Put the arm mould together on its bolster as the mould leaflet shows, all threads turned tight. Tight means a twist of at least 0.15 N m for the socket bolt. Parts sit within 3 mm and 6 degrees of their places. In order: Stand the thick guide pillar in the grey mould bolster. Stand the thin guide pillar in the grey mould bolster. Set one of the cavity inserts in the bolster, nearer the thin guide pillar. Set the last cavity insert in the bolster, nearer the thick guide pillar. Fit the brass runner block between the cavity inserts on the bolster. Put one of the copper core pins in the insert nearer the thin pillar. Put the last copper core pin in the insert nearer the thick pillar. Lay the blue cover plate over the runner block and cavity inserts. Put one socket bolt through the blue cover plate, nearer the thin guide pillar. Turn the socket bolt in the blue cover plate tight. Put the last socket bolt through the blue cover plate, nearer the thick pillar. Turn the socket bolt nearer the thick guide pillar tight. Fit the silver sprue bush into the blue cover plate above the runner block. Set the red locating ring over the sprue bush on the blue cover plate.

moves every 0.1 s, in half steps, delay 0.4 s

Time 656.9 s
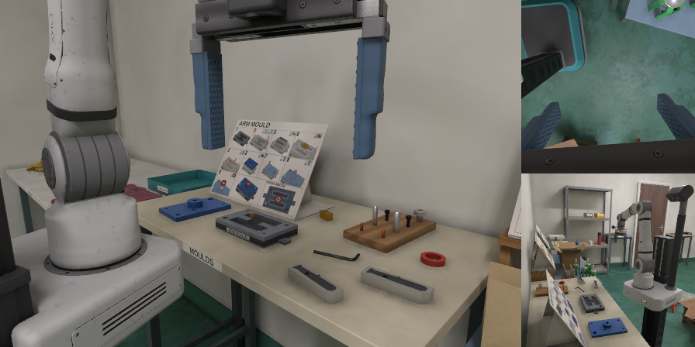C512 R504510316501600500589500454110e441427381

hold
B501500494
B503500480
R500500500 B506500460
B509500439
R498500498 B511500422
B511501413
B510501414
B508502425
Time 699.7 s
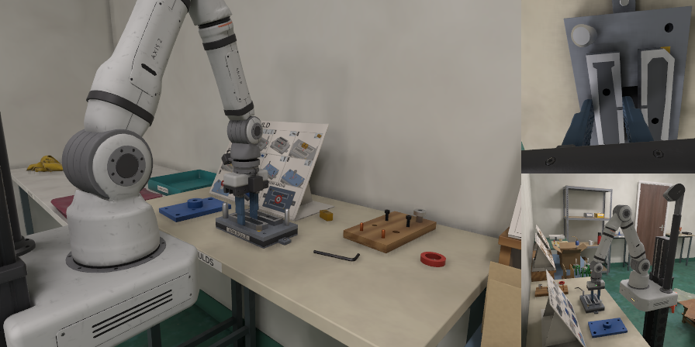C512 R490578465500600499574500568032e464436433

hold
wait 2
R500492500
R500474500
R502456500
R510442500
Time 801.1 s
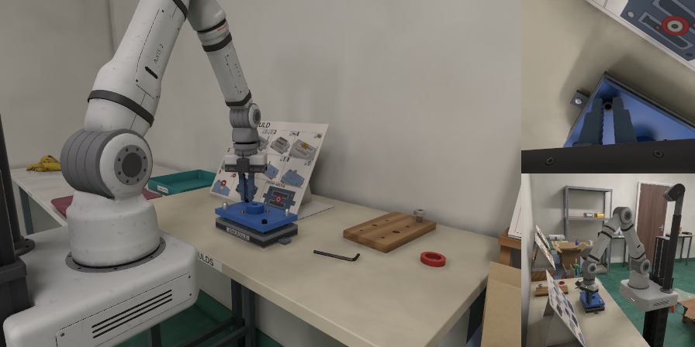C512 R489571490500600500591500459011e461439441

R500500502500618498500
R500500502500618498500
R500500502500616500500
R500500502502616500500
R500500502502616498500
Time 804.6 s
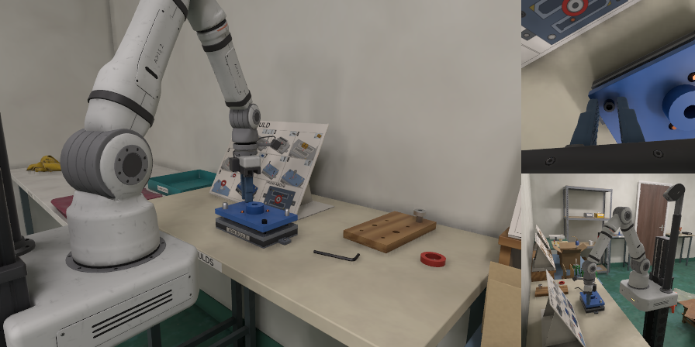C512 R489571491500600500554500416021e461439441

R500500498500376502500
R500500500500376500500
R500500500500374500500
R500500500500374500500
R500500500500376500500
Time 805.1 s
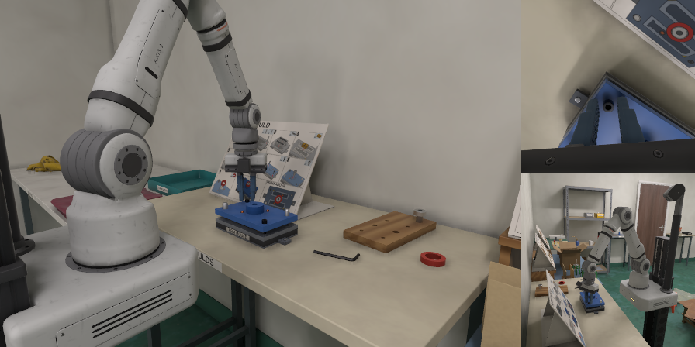C512 R489571491500600500600500507021e461439441

R500500500500376500500
R500498500500376500500
R500500500500382500500
R500500500500416500500
R500500500500454500487
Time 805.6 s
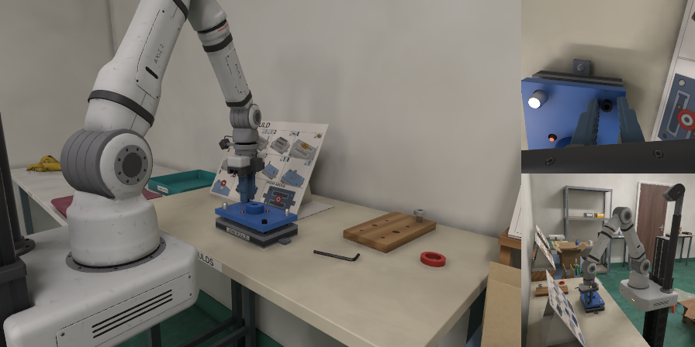C512 R489571491500600500541500591021e461439441

R500498500500482500500
R500500500
hold
hold
hold
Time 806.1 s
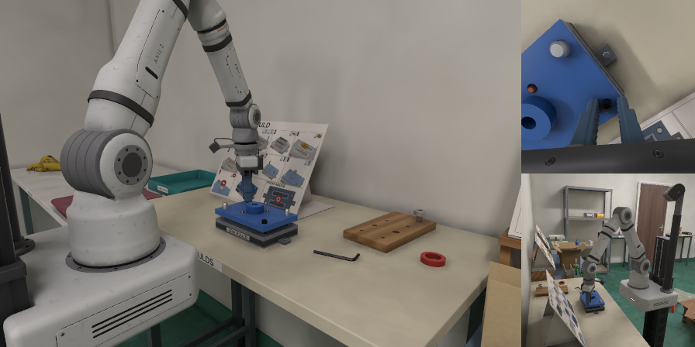C512 R489571491500600500479500598019e461439441

hold
R500500502500500500492
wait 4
R500500502500546500500
R500500502500590500500
R500500502500616498500
R500500502500618498500
R500500502502618498500
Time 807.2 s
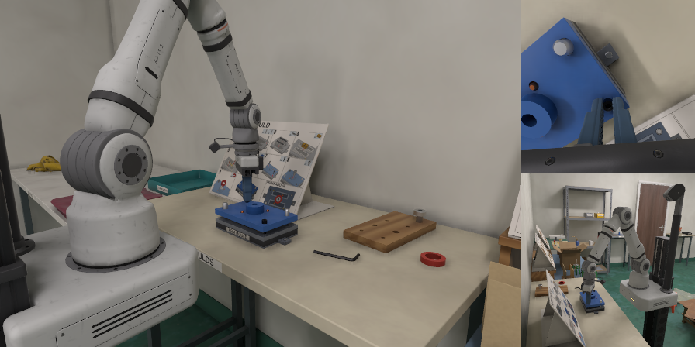C512 R490571490500600500480500598011e461439441

R500500502502618500500
R500500504502618500500
R500500504500620500500
R500500504500620500500
R500500504502618498500
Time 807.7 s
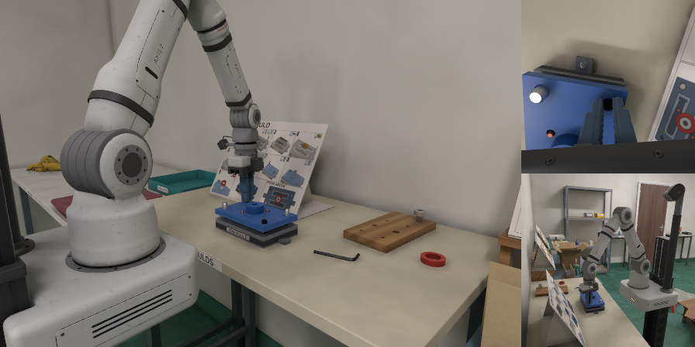C512 R489571490500600500570500572011e461439441

R500500504502618498500
R500500504502618498500
R500500504502620500500
R500500504502618500500
R502500504502618500500
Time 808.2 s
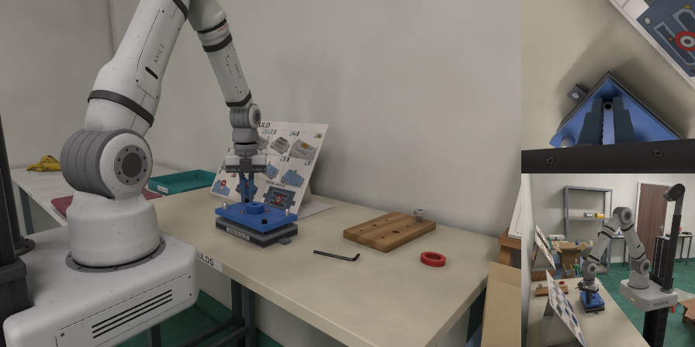C512 R489572490500600500598500479011e461439441

R502500502500618500500
R502500502500620498500
R502500502500620498500
R502500502502618498500
R502500502502618498500
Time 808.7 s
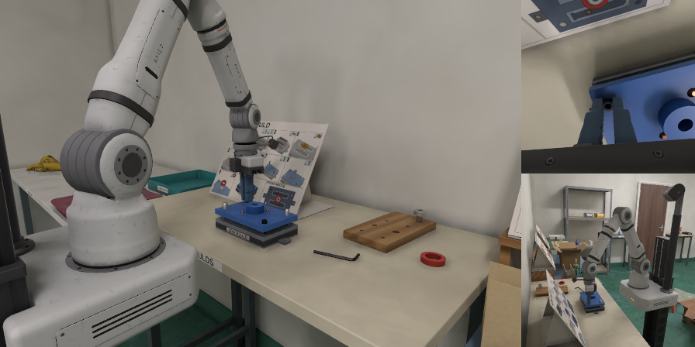C512 R489572490500600500535500406011e461439441

R502500502500618498500
R502500502500618498500
R502500502500618498500
R500500502502618498500
R500500502502618498500
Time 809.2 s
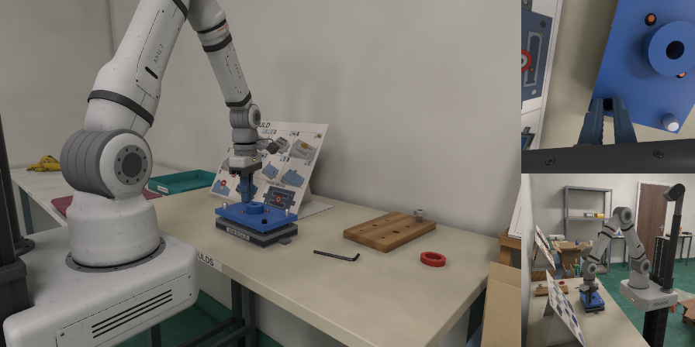C512 R489572491500600500439500421011e461439441

R500500502502610500500
R500500502500572500500
R500500502500530500500
hold
hold
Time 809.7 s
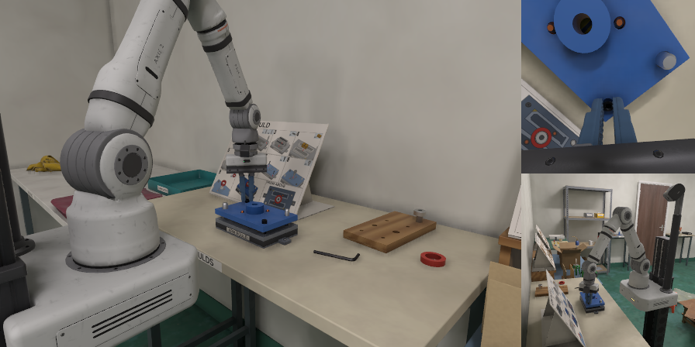C512 R489572491500600500400500510011e461439441

R500500502500500500511
hold
hold
hold
hold
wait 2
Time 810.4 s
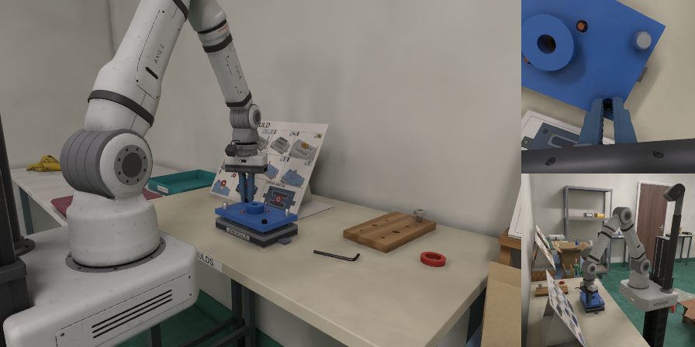C512 R489572491500600499405500532011e461439441

hold
R500500498500492500500
R500500498500454500500
R500498500500412500500
R500498500500386500500
R500500500500382500500
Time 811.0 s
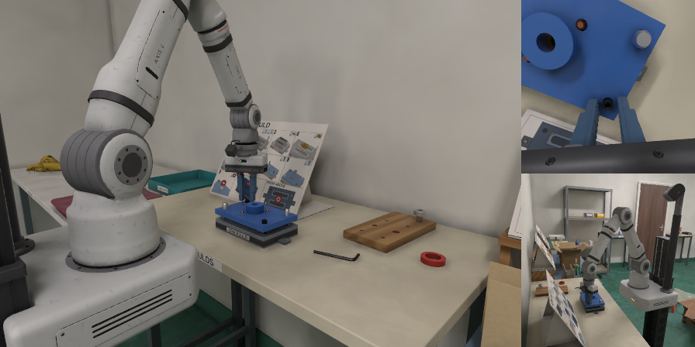C512 R489572491500600500405500530022e461439441

R500500500500382502500
R500500500500380502500
R500500500500380500500
R500500498500380500500
R498500500500382500500
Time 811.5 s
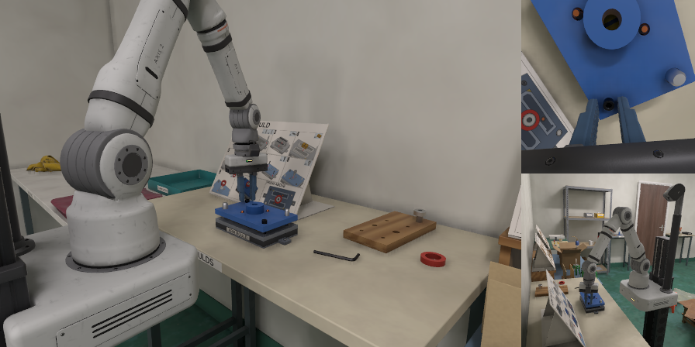C512 R489572491500600500417500445022e461439441

R500500500500382502500
R500500500500380500500
R500498500500380500500
R500498500500380500500
R500500500498382500500
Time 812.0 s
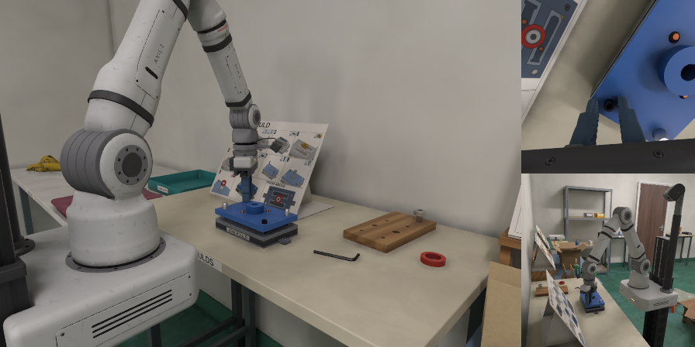C512 R489572491500600500494500400022e461439441

R500500500498382500500
R500500500500380500500
R500500500500380502500
R500500498500380500500
R500500500500382500500
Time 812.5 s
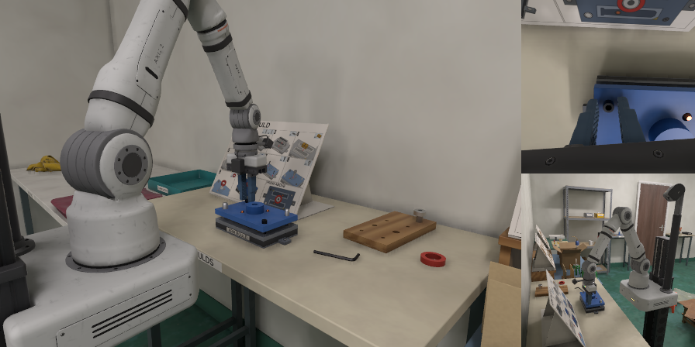C512 R489572491500600500588500452022e461439441

R498498500500388500500
R500498500500418500500
R500500500500454500479
hold
R500500500500496500500
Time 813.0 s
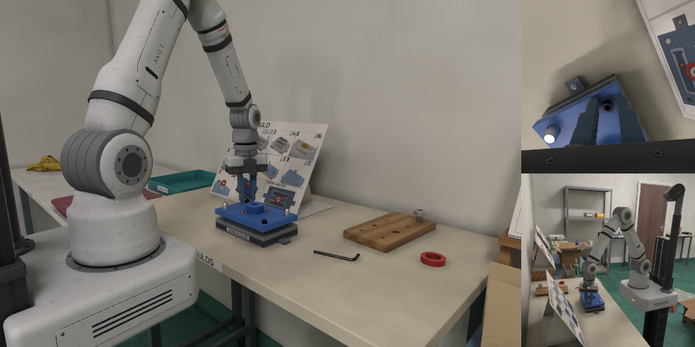C512 R489572491500600500587500550022e461439441

hold
hold
hold
hold
hold
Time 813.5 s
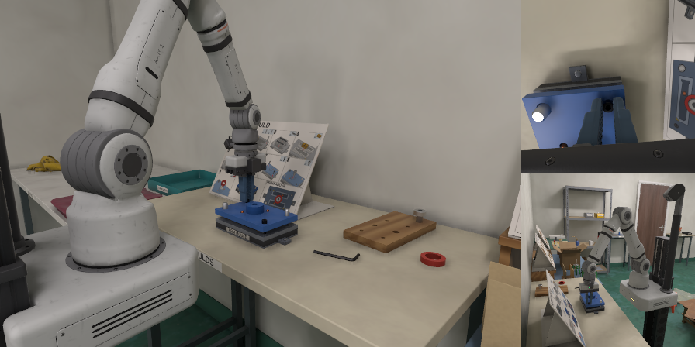C512 R489572491500600500575500567011e461439441

R502500500500542500500
R502500500500586500500
R502500500500612500500
R502500500500614500500
R500500500500612498500
R500500500500612498500
R500500500500612500500
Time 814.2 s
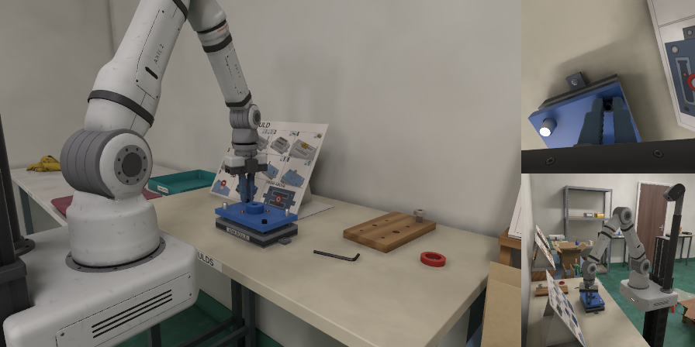C512 R489572491500600500596500526010e461439441

R500500500500612500500
R500500500500612500500
R498500500500612500500
R498500502500612500500
R498500502500612498500
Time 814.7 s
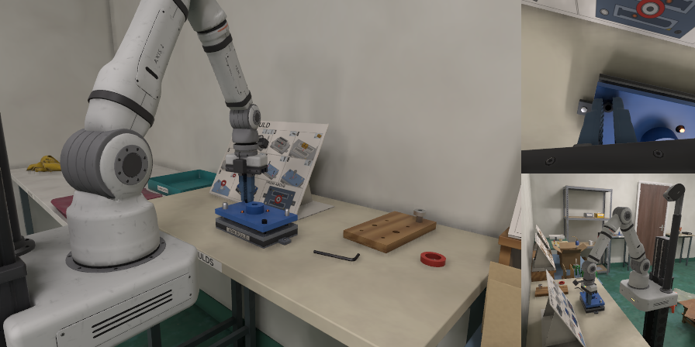C512 R490572491500600500576500435011e461439441

R498500502500612498500
R498500502502612500500
R498500502502612500500
R498500502502612500500
R498500504500610500500
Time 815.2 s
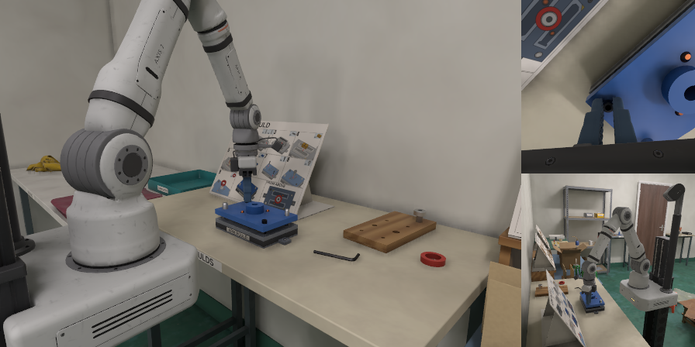C512 R490572490500600499490499401011e461439441

R498500504500608500500
R500500504502592498500
R500500504502576498500
R500500504502564500500
R500500504502558500500
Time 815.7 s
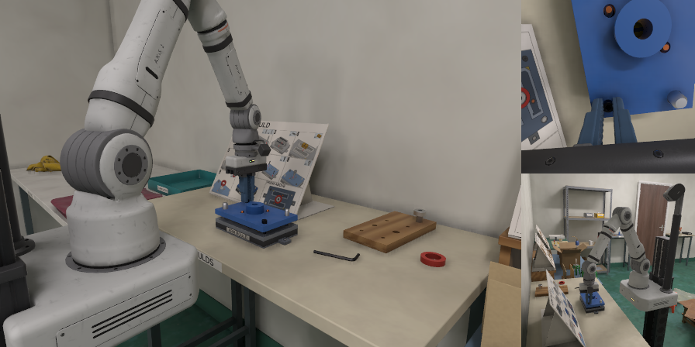C512 R489572490500600499418499443011e461439441

R500500504502538500500
R500500502500518500500
hold
hold
R500500502502500500512
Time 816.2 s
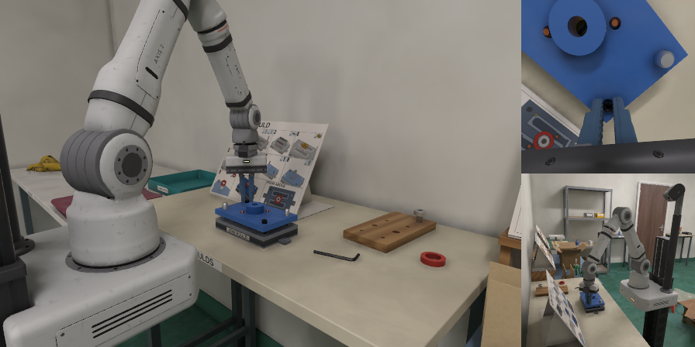C512 R489572490500600500400500500011e461439441

hold
hold
hold
R500496498
R502482494
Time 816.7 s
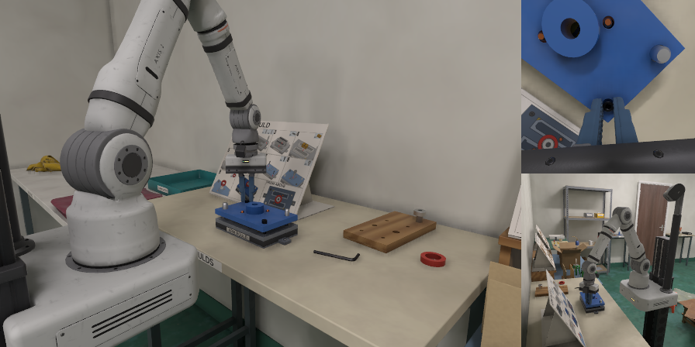C512 R489572491500600500400500502021e461439441

R504466486500498500500
R511462458500480500500
R518470430500458500500
R524482409498438500500
R527492401498426500503
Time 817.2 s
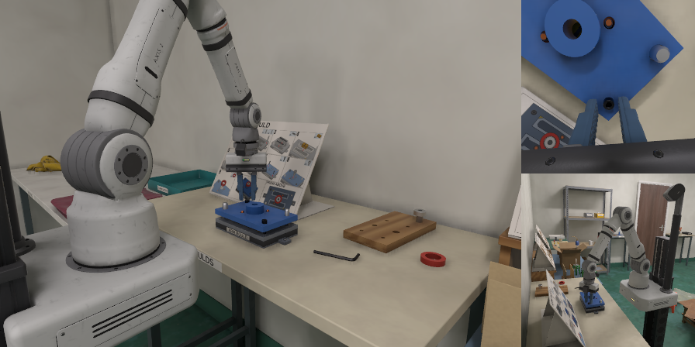C512 R490569490500600500400500502023e460438439

R527498399500418500500
R527502401500418500500
R524504407500422500500
R522510419498432500500
R518516436498456500500
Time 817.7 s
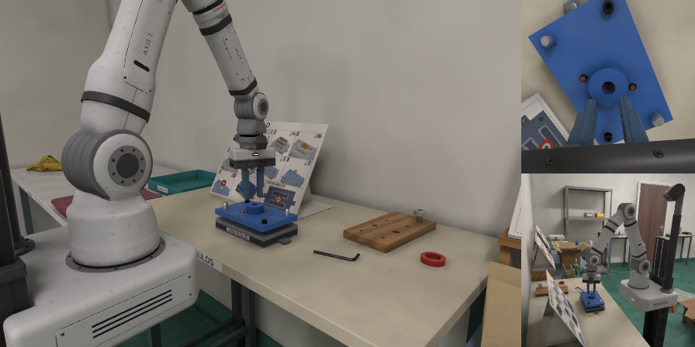C512 R496565468500600500412500452026e459432425

R513522454498480500500
R507528474
R502532488500498500474
R500522496
hold
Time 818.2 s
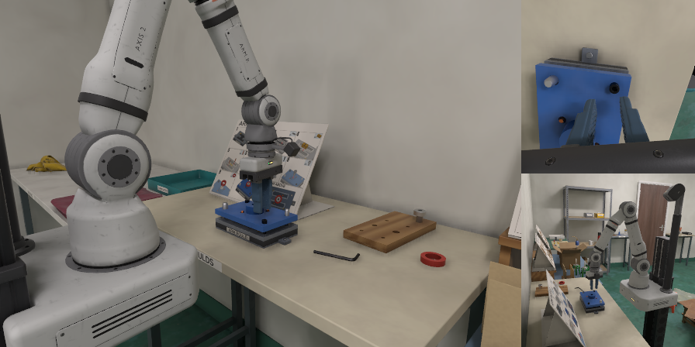C512 R501567450500600500444500417026e461431418

hold
hold
hold
hold
hold
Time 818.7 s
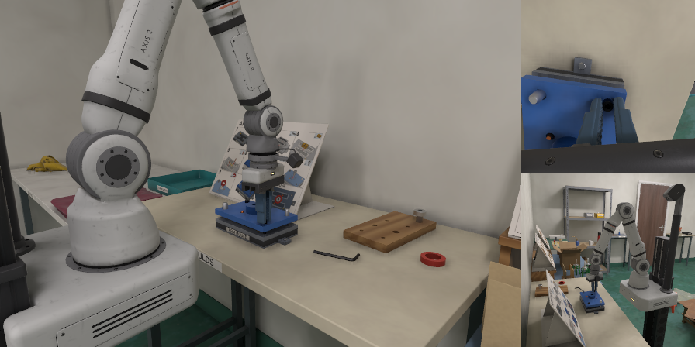C512 R501572448500600500445500417011e465432420

R500500500498516500500
R500500500498532500500
R500500500500542500500
R500500500500540500500
R500500500500528500500
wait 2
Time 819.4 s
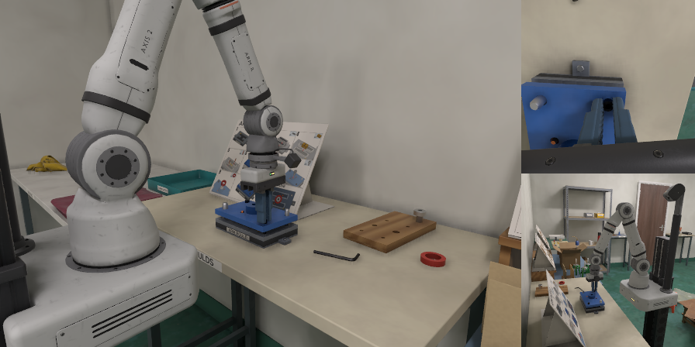C512 R501572448500600500435500424011e465432420

R500500500500502500512
hold
hold
hold
hold
hold
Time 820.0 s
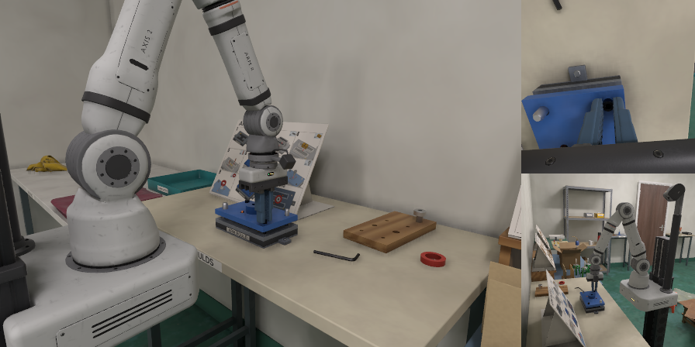C512 R501572448500600500424500435011e464432420

R500496500
R506480500
R520464503500496500503
R554462511500480500500
R588472518500462500507
R613486523500446500500
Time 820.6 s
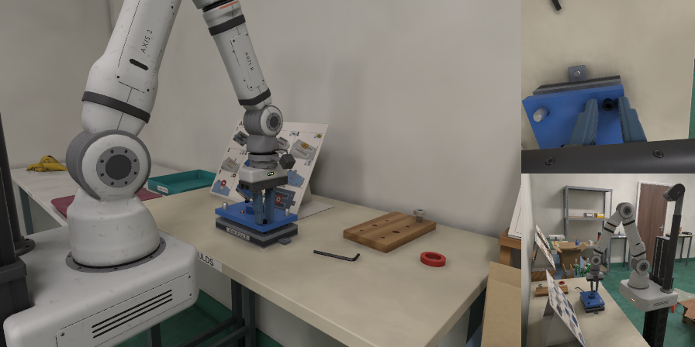C512 R502571448500600500423500436023e464432419

R619494523500438500504
R621498523500434500500
R621500525500434500504
R621500525500434500500
R621500525500434498504
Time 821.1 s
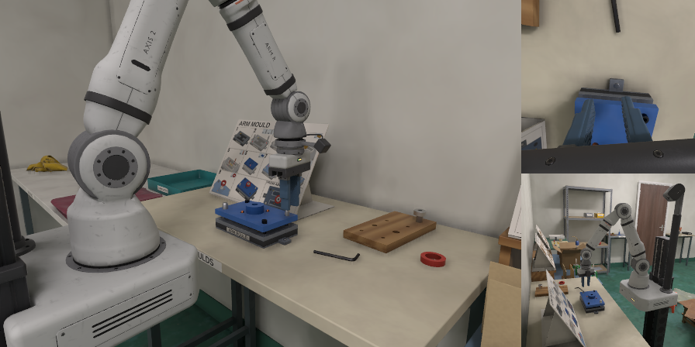C512 R523564453500600500449500414034e472435420

R621500525500434498500
R621500525500434498504
R621500525500434500500
R619500523500434500504
R619500525500434498500
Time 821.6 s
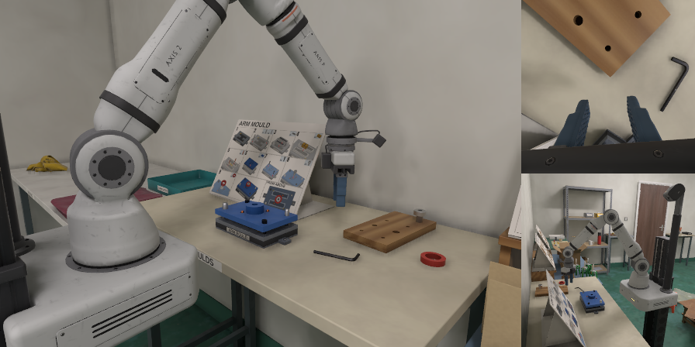C512 R553564459500600500504500400042e490446426

R621500525500434498504
R621502525500434498500
R615510523500440500500
R590520518500460498500
R558526512502482498500
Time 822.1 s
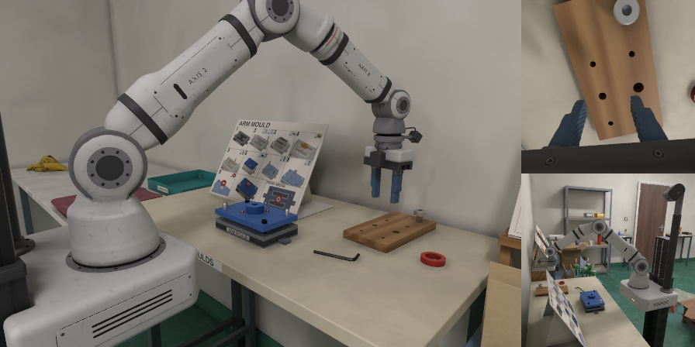C512 R583565466499600500558500418054e508465430

R526518507
hold
hold
hold
hold
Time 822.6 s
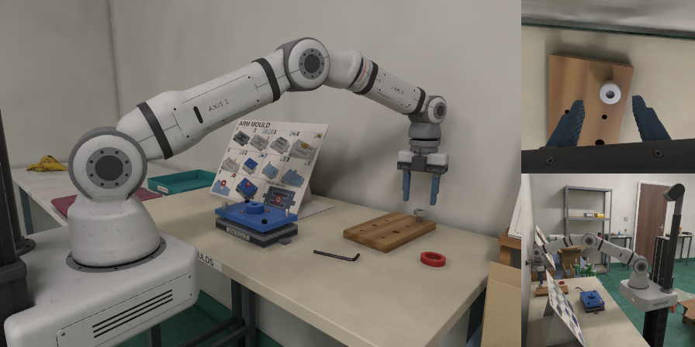C512 R603569469499600500579501439054e520486433

R500512500500500500491
R500524500500500500488
R500532500
R500528500
R498518500
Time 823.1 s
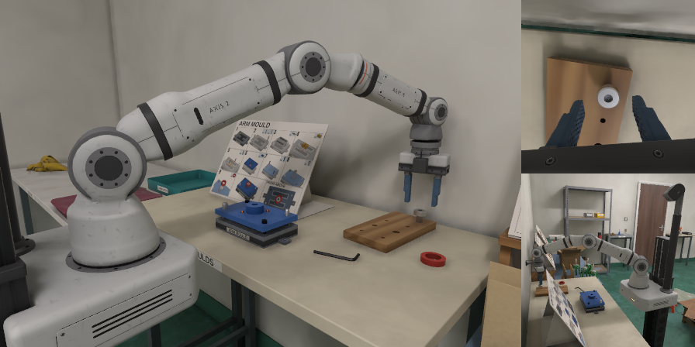C512 R603570470500600500579500439054e520486434

hold
hold
R500498500500500500481
hold
hold
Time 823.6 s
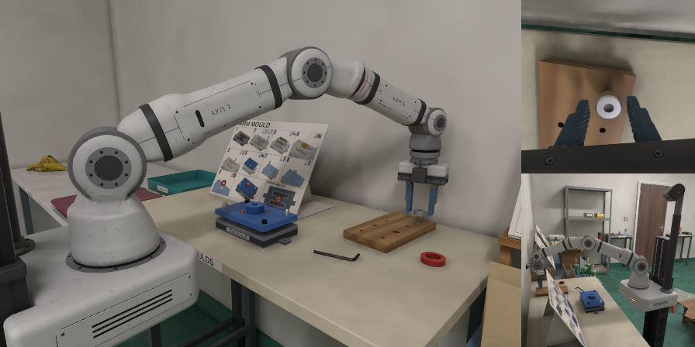C512 R603576470500600500579500439042e521489434

hold
hold
hold
hold
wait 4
R500500500500500500490
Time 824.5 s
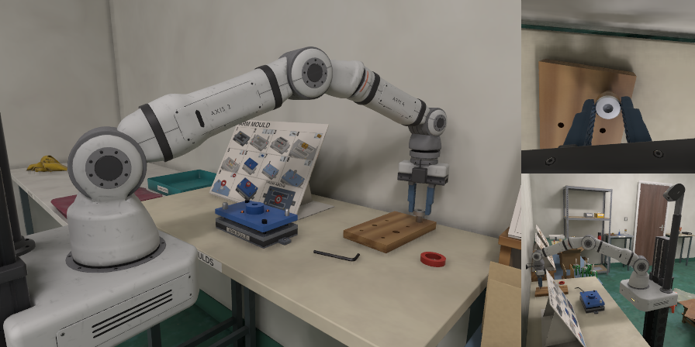C512 R603576470500600500579500439029e521489434

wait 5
R500478500
R500454500
R494420500
R482406498
R452414499
R420438500
R394468501
R386486501
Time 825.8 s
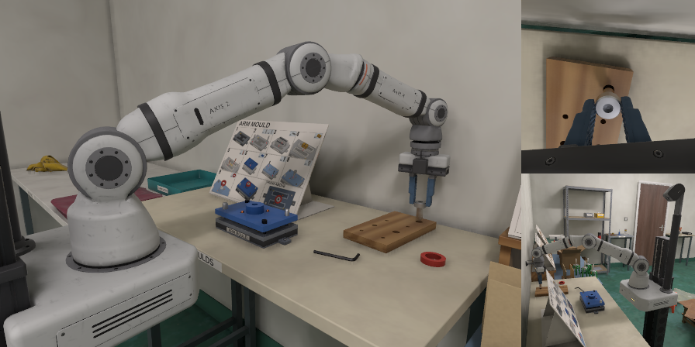C512 R602565470500600500579500439029e518482433

R382498499
R382498499
R380498501
R380498501
R380500501
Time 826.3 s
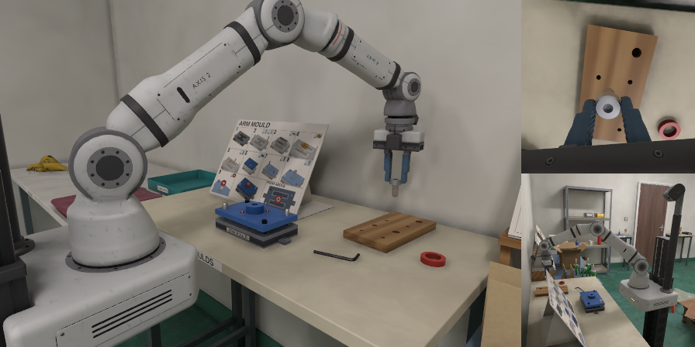C512 R583555470500600500579500439029e505462431

R382498499
R382498499
R382498501
R382500501
R382500501
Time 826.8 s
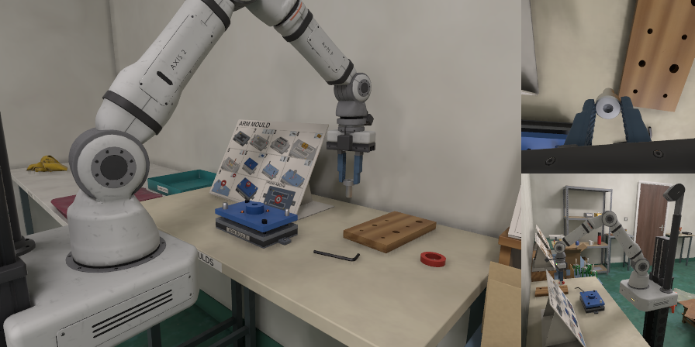C512 R553555470500600500579500439029e486445428

R382500501
R384498501
R390500499
R400504499
R426510500
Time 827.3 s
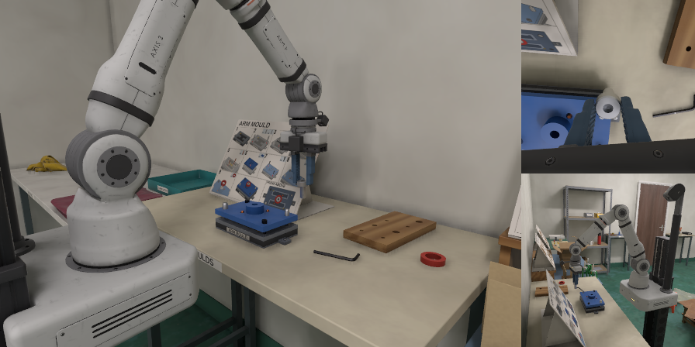C512 R520555470500600500579500439029e465434424

R456514501
R482512502
R494506500500500500500
hold
hold
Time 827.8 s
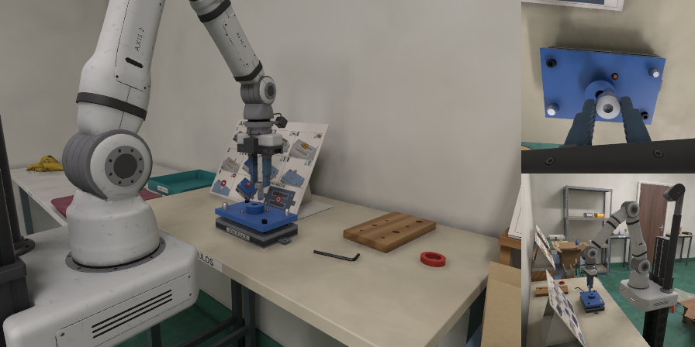C512 R496556470500600500579500439029e455430420

hold
R502500502
R502504500
R500508500
R500512500
R500510500
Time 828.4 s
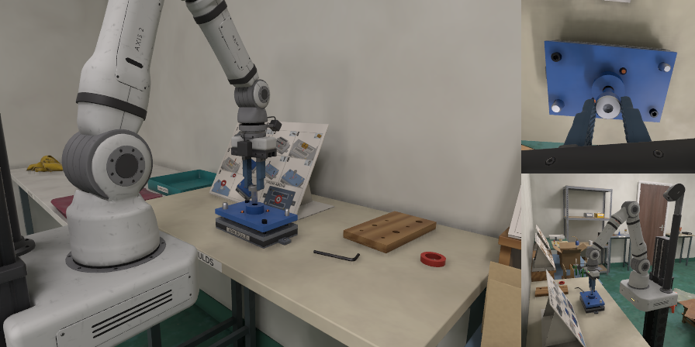C512 R495557470500600500579500439029e455430421

R500510500
R500510500
R500512500
R500510500
R500510500
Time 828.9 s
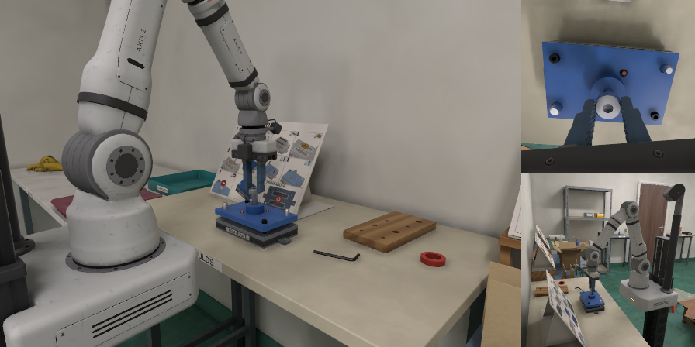C512 R495559470500600500579500439029e456431422

R500508500
R500510500
R500510500
R500512500
R500510500
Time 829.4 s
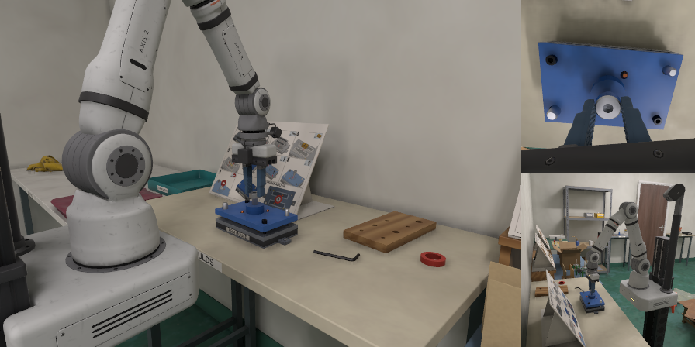C512 R495562470500600500579500439029e458432424

R500510500
R500510500
R500510500
R500508500
hold
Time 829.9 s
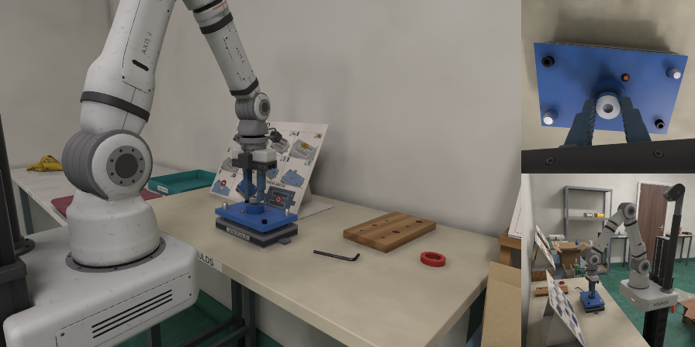C512 R495565470500600500579500439029e459432426

hold
R500500500
hold
hold
hold
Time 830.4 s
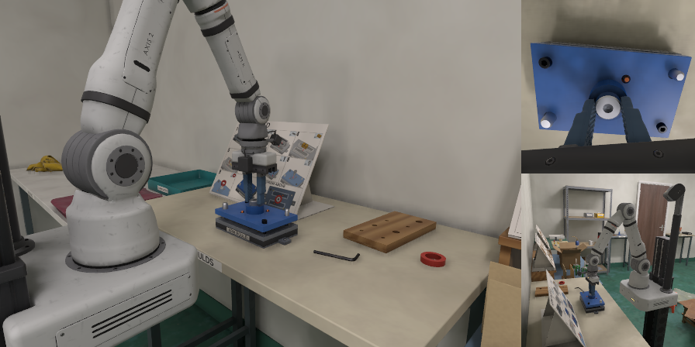C512 R495567470500600500579500439029e460433427

R500500500500500500511
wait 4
R502488500
R506474496
R530468485
R561474468500500500506
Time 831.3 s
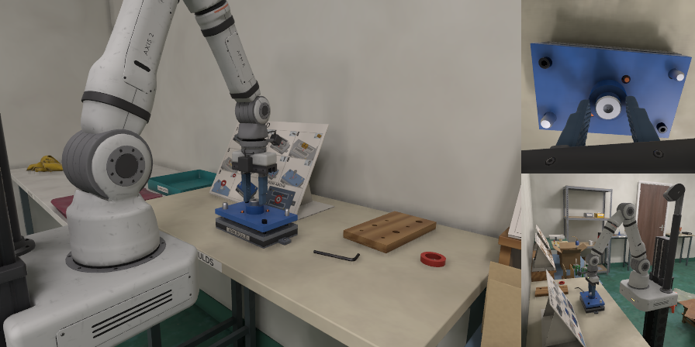C512 R495567470500600500579500439040e460433427

R589486456
R601494451500500500510
R603498447
R605500445498500500504
R607500445
